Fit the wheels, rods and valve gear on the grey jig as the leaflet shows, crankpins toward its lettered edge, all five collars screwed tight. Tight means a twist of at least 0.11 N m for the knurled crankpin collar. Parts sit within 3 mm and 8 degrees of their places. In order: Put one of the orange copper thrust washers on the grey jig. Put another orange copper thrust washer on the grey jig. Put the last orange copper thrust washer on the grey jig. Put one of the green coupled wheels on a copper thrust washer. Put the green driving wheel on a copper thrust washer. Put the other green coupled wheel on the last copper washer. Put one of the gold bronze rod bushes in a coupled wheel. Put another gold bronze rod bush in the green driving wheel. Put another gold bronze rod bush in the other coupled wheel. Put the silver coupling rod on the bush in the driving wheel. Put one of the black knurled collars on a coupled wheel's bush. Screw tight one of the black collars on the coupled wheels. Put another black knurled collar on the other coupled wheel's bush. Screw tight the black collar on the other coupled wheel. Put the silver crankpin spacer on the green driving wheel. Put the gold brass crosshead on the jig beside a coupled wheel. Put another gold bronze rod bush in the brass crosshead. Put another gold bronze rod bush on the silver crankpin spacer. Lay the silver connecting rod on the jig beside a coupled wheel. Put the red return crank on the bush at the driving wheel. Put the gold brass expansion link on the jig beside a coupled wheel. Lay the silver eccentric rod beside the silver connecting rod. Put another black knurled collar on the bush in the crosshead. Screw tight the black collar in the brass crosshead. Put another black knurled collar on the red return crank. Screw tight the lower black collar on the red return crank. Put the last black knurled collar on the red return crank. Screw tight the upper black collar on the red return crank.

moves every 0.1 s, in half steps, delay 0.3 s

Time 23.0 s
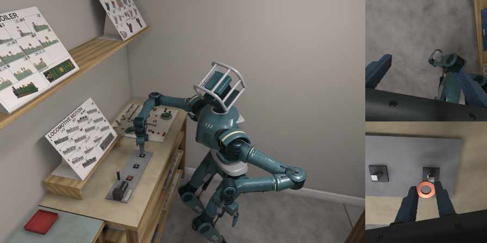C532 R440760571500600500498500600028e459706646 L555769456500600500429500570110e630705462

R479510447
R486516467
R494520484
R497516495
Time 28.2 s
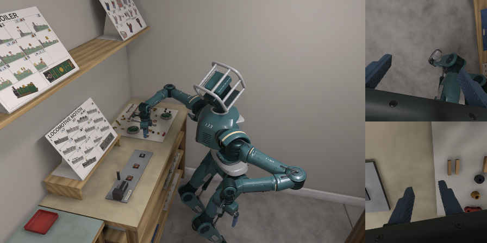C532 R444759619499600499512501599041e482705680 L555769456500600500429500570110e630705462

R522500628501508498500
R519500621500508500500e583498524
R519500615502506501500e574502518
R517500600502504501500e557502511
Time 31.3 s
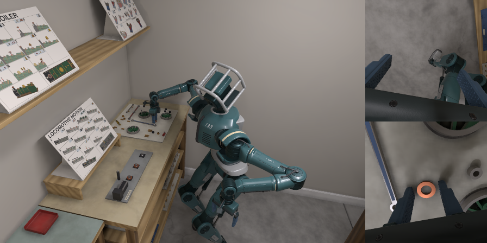C532 R453772680499600500525501597041e524703698 L555769456500600500429500570110e630705462

hold
hold
R500494500
R499484498
R498460485e499508502
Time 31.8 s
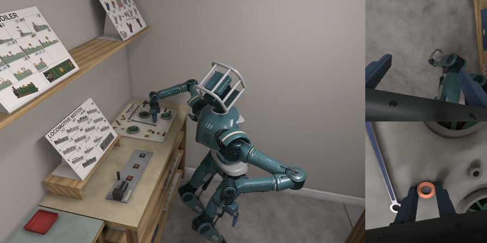C532 R453772680499600500525501597029e524703698 L555769456500600500429500570110e630705462

R493440463
R487446424
R484466390
R481484371
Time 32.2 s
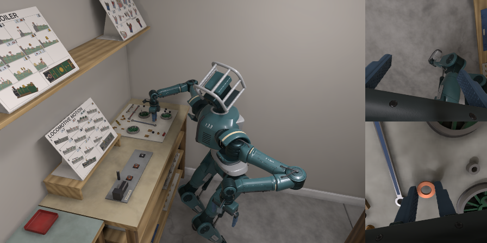C532 R452766678499600499525501597029e525703698 L555769456500600500429500571110e630705462

R482494367
R480500364
R482502367498498499500
R481500369
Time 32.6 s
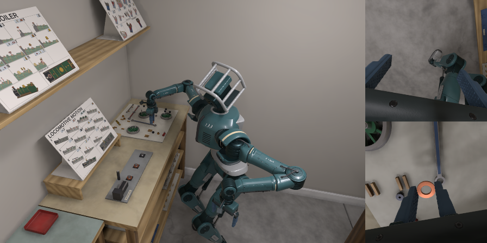C532 R449759656499600500525500597029e515704696 L555769456500600500429500570110e630705462

R482500367
R482500367e394502432
R482500367e398496423
R480500373
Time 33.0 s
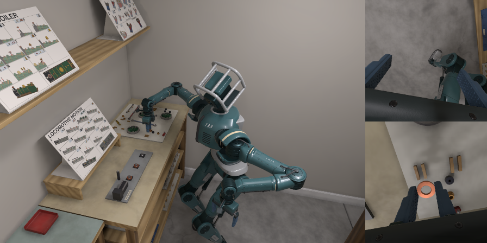C532 R446759628500600500524500597029e495705689 L555769456500600500429500570110e630705462

R483502379
R483502392
R486502405
R488504420
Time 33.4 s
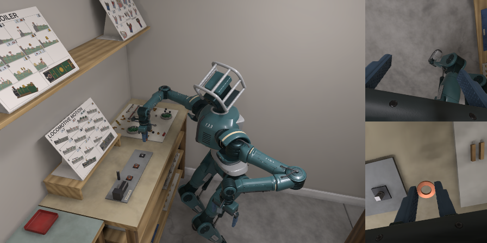C532 R442760597500600500524500597029e470705667 L555769456500600500429500571110e630705462

R492508436
R495514457
R496520476
R498516491
